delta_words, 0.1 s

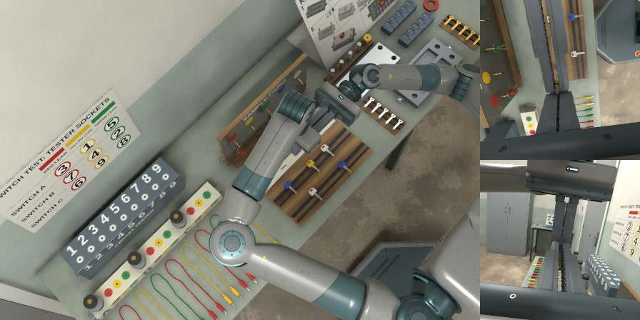R 47 1460 595, -70 -6 -71, -71 0 70, 6. L 28 1491 575, 0 100 0, 71 0 -70, 1. Base. Camera 1813, -8 94 34, 100 8 0

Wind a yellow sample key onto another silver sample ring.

R right 7 down 4 away 7 tipnear 9 tipleft 9 close 6 L up 1 close 1 B500500500
